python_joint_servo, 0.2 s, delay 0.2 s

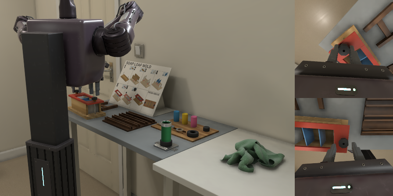R joints 115 -11 -118 96 -55 21 -144, 371 105 145, 0 0 -100, -31 -95 0, 43. L joints 108 54 -126 101 -67 7 153, 471 302 114, 0 0 -100, 31 -95 0, 29. Torso joints 816. Base. Camera -1074 -900 570, 87 41 -25, 43 -90 0
right.servo_j([2.005, -0.194, -2.057, 1.676, -0.961, 0.364, -2.521])
right.gripper.move(0.043)
left.servo_j([1.894, 0.948, -2.200, 1.770, -1.176, 0.114, 2.671])
left.gripper.move(0.029)
torso.move(0.816)
base.move(0.000, 0.000, 0.000)

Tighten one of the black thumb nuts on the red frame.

right.servo_j([1.945, -0.225, -2.106, 1.642, -0.929, 0.320, -2.526])
left.servo_j([1.891, 0.949, -2.201, 1.768, -1.172, 0.112, 2.669])
left.gripper.move(0.000)
